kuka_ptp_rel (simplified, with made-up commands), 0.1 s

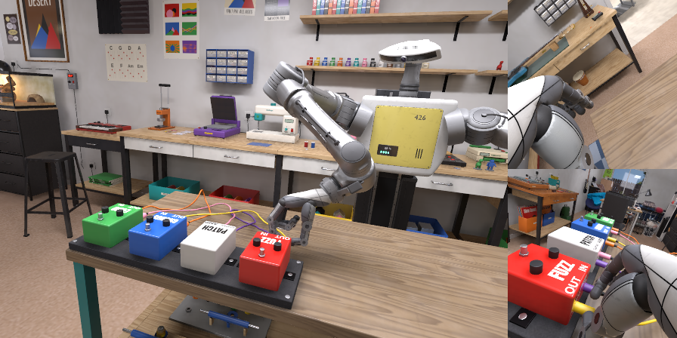R joints 97 47 -109 87 -116 91 -22, 694 -296 51, 38 -17 -91, 2 -98 18, 9, tips 17 33 122, 18 68 124, 7 47 78, -11 44 70. L joints 45 77 -8 128 76 -99 51, 559 378 286, 0 0 -100, -100 0 0, 104, tips 9 10 133, 25 -112 135, 6 -113 135, -11 -113 131. Torso joints 665. Base. Camera 1285 -189 382, -92 -30 -26, -32 95 5

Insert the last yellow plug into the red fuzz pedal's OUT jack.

R: PTP_REL {A1 2.27, A2 1.89, A3 -0.38, A4 2.52, A5 1.22, A6 0.41, A7 0.03}
R: GRIP(9.9)
R: SET_thumb({thumb_x -0.4, thumb_y -1.2, thumb_z 0.0})
R: SET_index({index_x 0.0, index_y 1.3, index_z 0.0})
L: PTP_REL {A1 0.13, A2 0.02, A3 0.00, A4 -0.04, A5 0.09, A6 -0.07, A7 0.00}
